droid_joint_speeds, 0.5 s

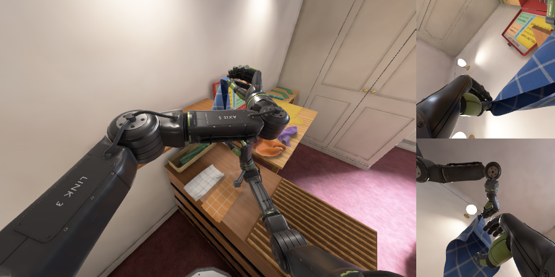R joints 23 6 -7 63 -10 75 43, 556 -137 1083, 64 63 45, -32 -31 90, 53, tips 15 13 124, 21 81 125, 4 81 125, -13 82 121, -27 84 109. L joints 98 -16 -92 72 -4 -94 1, 583 -123 1298, 71 68 17, -67 73 -14, 0, tips 15 -44 124, 23 -52 126, 4 -49 126, -13 -47 122, -27 -49 109. Torso joints 471. Base. Head -5 40. Camera 109 -9 1450, 76 -6 -65, -9 -100 0

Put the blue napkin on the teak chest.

[0.00, 0.01, -0.07, 0.13, 0.05, -0.14, -0.03, 0.51, 0.000, 0.004, 0.000, 0.000, -0.006, 0.000, 0.000, -0.004, 0.000, 0.000, -0.006, 0.000, -0.002, -0.009, 0.000, 0.00, 0.00, 0.00, 0.00, 0.00, 0.00, 0.00, 1.00, 0.000, 0.000, 0.000, 0.000, 0.000, 0.000, 0.000, 0.000, 0.000, 0.000, 0.000, 0.000, 0.000, 0.000, 0.000, -0.001, 0.000, 0.000, 0.000, 0.00, 0.00]
